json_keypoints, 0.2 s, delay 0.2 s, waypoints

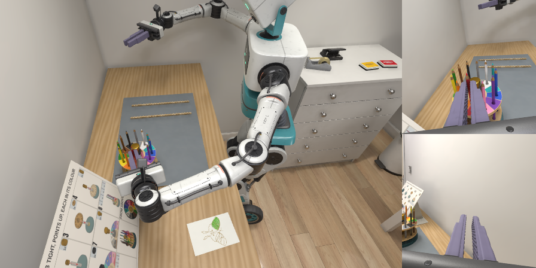R 671 -14 1182, 50 86 -10, 87 -50 1, 13. L 514 492 1034, 48 -82 -31, -87 -50 0, 7. Base. Camera 249 961 1640, 6 -70 -71, -99 -11 2
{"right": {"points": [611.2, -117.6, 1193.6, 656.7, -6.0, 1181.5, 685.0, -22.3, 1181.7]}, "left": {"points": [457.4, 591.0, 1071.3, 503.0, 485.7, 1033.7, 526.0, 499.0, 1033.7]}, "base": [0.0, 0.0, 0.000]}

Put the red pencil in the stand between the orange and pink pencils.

{"right": {"points": [611.5, -118.2, 1193.2, 657.3, -6.7, 1180.9, 685.5, -23.1, 1181.0]}, "left": {"points": [458.1, 591.1, 1068.6, 506.5, 487.5, 1030.8, 523.8, 497.5, 1030.9]}, "base": [-0.1, 0.0, 0.000]}
